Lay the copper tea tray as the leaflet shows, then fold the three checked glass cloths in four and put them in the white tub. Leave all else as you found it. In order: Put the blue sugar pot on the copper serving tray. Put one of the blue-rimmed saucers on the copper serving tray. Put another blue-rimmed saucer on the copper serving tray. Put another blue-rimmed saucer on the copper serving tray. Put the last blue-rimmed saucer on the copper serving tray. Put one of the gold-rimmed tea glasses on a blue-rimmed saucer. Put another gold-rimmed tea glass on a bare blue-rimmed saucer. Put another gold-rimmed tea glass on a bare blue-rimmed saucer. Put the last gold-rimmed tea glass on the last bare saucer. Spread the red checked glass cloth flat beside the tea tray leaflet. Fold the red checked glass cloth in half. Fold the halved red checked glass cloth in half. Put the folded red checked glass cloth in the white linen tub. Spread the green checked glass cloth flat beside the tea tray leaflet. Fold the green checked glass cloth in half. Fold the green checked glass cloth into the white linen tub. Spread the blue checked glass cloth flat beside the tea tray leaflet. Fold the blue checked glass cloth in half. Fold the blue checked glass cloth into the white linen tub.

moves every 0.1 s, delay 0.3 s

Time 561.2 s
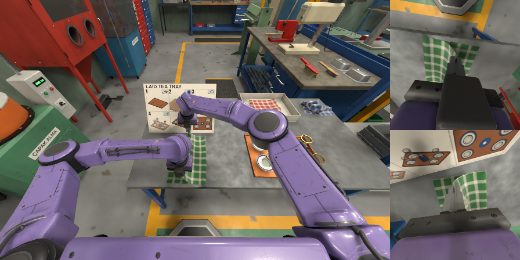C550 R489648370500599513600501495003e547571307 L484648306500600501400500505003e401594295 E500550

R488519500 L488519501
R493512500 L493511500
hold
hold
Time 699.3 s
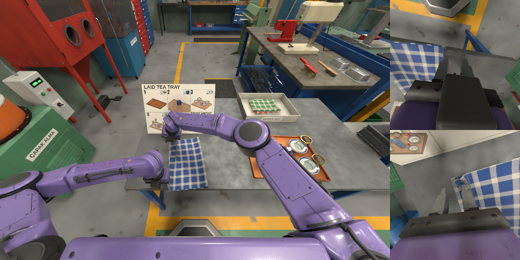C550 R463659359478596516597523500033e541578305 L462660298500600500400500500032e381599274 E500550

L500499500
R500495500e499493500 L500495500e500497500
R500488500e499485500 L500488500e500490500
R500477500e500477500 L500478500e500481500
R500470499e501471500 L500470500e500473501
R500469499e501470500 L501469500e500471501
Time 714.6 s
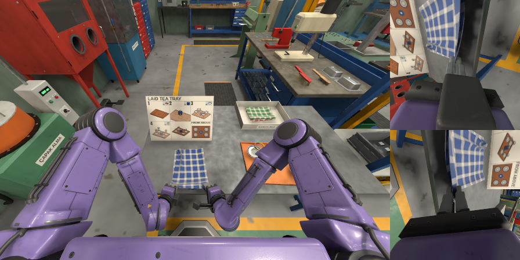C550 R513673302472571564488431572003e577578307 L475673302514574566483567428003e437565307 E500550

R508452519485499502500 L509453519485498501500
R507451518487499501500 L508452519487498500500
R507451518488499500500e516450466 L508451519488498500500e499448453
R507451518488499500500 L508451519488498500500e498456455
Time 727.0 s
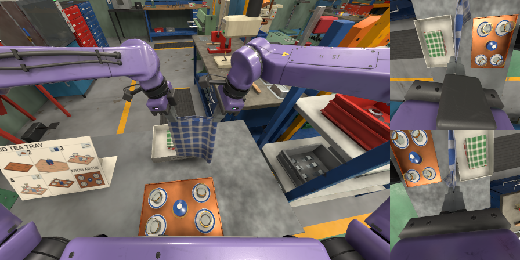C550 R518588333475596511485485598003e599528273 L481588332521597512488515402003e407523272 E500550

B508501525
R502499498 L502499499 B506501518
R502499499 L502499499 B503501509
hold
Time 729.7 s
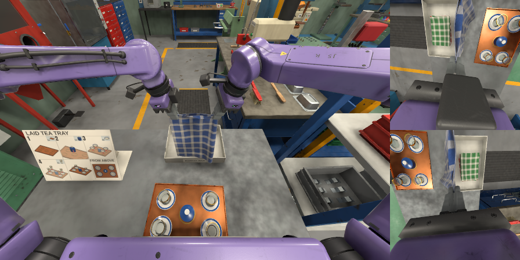C550 R518588338475596514486482597003e597528277 L481588338521597515488518402003e407523273 E500550

R502506549510499499500 L502505549510500500500
R502506549510500500500 L501506549510500500500e512512520
R501508548510500500500 L502508548510499500500
R501511547510500500500 L501511547510499500500
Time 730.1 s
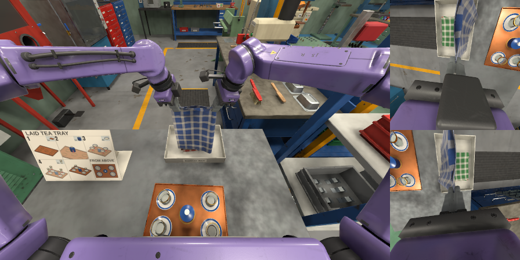C550 R519590351476594522485474595003e594530281 L481590351520595523489526404003e411525278 E500550

R500514546510500500500 L501515546510500500500
R500517545510500500500 L500517545510500500500
R500519544510500500500 L500519544510500500500
R500521543510500500500e486515517 L500521544510500499500
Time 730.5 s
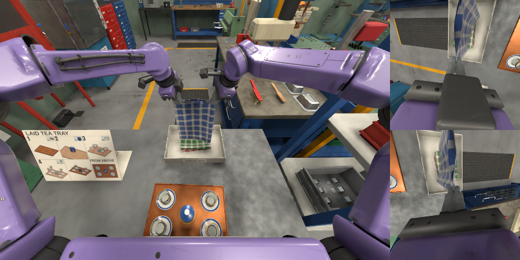C550 R519593366476592531485465592003e590533287 L482592365520593532489535407003e415528284 E500550

R500523541510500500500 L500523542509500499500
R500526538509500500500 L499526539509500500500
R500528533508500500500 L499528533508500500500
R500529526507500500500 L500529526507500500500
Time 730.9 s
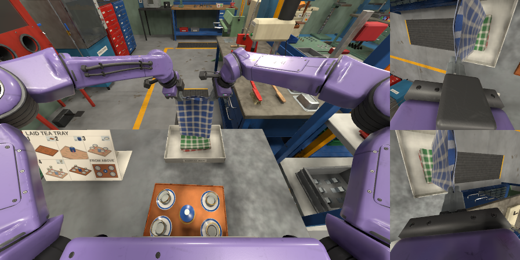C550 R519598379476589539485456589003e586538292 L482598378520589541489543411003e420533290 E500550

R500528517 L500528518506500500500e504516511
R500526510504500501500 L500526510
R500522502 L500522502
R500520496 L500519495
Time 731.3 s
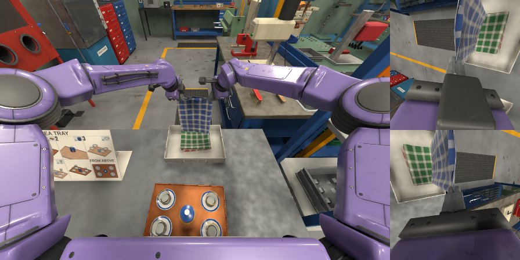C550 R519607389476585546485450585003e582543297 L482607388520586547489550414003e423539295 E500550

R500517490500500500500 L500517490500500500500
R500516486 L500515486
R500515481498500500500 L500514482498500500500
R500514478498500500500 L500515478
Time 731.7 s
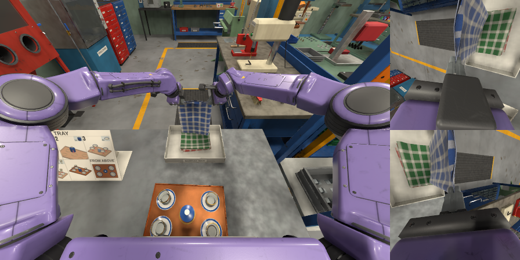C550 R519614390475584548485448584003e582547299 L482614389520585549489552415003e424542297 E500550

R500515474497500500500 L500516474497500500500
R500516471496500500500 L500517471496500500500
R500516471496500500500 L500516471496500500500
R500516472496500500500 L500515472496500500500
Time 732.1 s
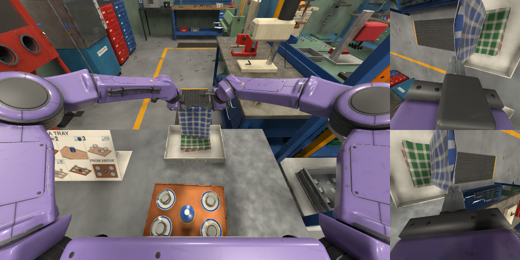C550 R519618385475585547485449585003e584546298 L482618384520585548489551415003e423541296 E500550

R501513478e504494495 L500513477
R501510484498500500500 L500509483498500500500
R500505490 L500506490
L500503495499500500500
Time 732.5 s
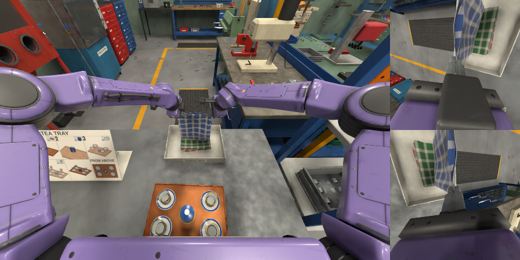C550 R519623376475587544485452587003e586545296 L482623376520587545489548413003e422538294 E500550

hold
hold
hold
hold
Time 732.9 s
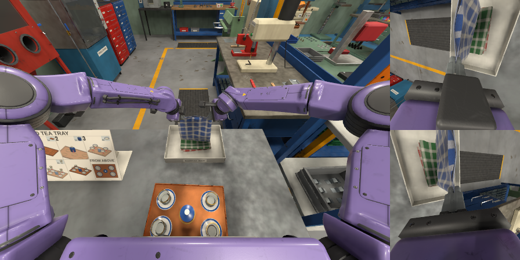C550 R519625373475587542485453587003e587543295 L482625373520588543489546412003e422537293 E500550

R500500500
hold
hold
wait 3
R500502497 L500502497
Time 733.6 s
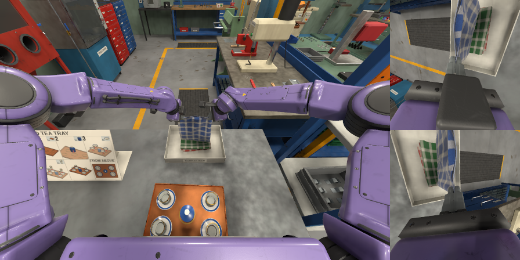C550 R519625373475587542485453587003e587543295 L482625373520588543489546412003e422537293 E500550

R500505493499500500500 L500505493499500500500
R500511487498500500500 L500511487498500500500
R500516481496500500500 L500516480497500500500
R500521474495500500500 L500522474495500500500e498500499
R500526469494500500500 L500526469494500500500e498500499
R500528466494500500500 L500529466493500500500e499501500
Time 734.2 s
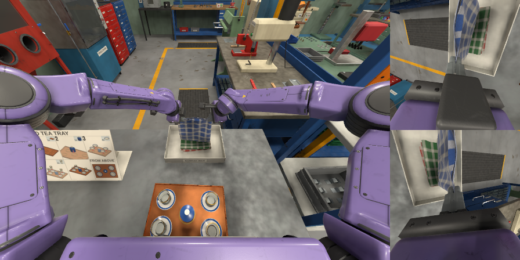C550 R519627371475588541485454588003e587543295 L482627370520588542489545411003e422537293 E500550

R501530464493500500500 L500530464493500500500e501500500
R501530464493500500500 L500530463493500500500
R501529464493500500500 L500529464493500500500
R500527466493500499500 L500527466493500500500
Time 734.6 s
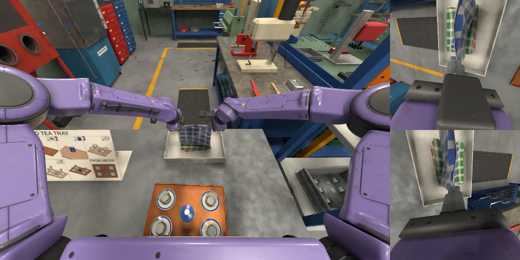C550 R519634362475590536485459590003e588544295 L482634362520591537489540409003e421536293 E500550

R500524469494500500500 L500524470494500500500
R500519475495499500500 L500519476495500500500
R500514482 L500514482
R500509489497500500500 L500508489
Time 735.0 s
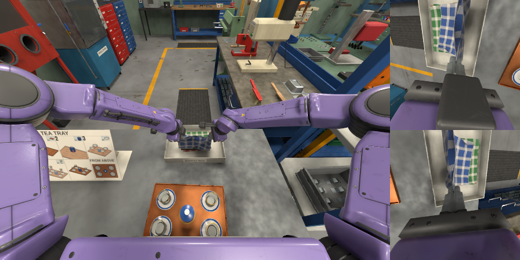C550 R519643352476592530485466593003e589545295 L482643351521593531489534407003e423536293 E500550

hold
L500502498499500500500
hold
hold
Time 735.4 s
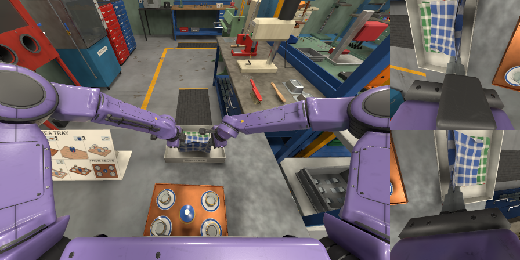C550 R519647346475593527485469594003e590546295 L482647346521594528489531405003e424536293 E500550

hold
R500497503501500500500 L500496503
R500493506 L500493506501500500500
R500486513502500500500 L500486513502500500500
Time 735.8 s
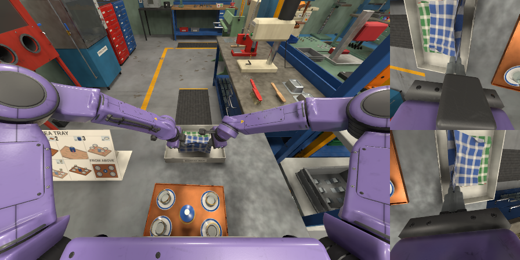C550 R519647346475593526485470594003e590546295 L482647346521594527489530405003e424536294 E500550

R500480519503500500500 L499481519503500500500
R500474526504500500500 L500474526504500500500
R500469531504500500500 L500469531504500500500
R500466534505500500500 L500465534505500500500
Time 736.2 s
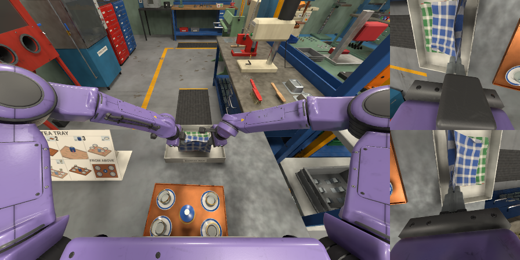C550 R519645348475593527485469594003e590546295 L482645348521594528489531406003e424536293 E500550

R500464536505500500500 L500464535505500500500e491503499
R500464536505500500500 L499464536505500500500
R500464537506500500500 L499464536505500500500
R500464537506500500500 L499464536506500500500
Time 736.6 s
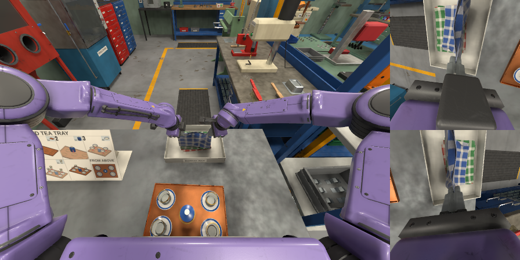C550 R519637356475592531485465593003e590545295 L482637355521593532489534407003e421536293 E500550

R500465538506500500500 L500464536506500500500
R500465538506500500500e489496503 L500465536507499500500
R500465538506500500500 L500465536506499500500
R500467537506500500500 L500468535506500500500
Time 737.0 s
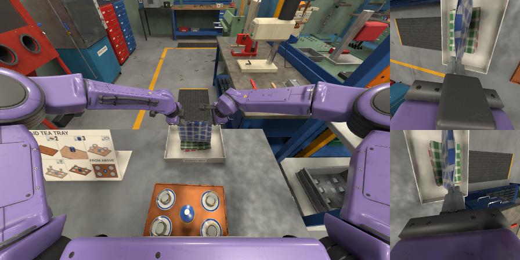C550 R519625368475590536485460590003e589544295 L482625367520591537489540409003e419537293 E500550

R500469536506500500500 L500470534506500500500
R500474534506500500500 L500474532506500500500
R500479532506500500500 L500478530506500500500
R500484529506500500500 L500484526505500500500
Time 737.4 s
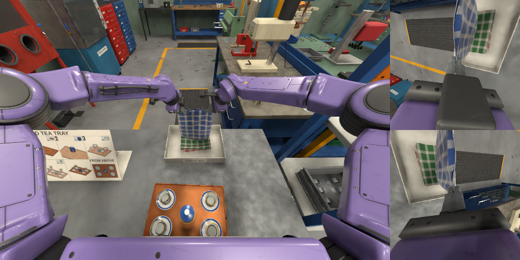C550 R519615379475588541485454588003e586543296 L482615378520588542489545411003e421537293 E500550

R500490524 L500490522504500500500
R500497518503500500500 L500498516503500500500
R500504512502500500500 L500503511503500500500
R500509507 L500509506
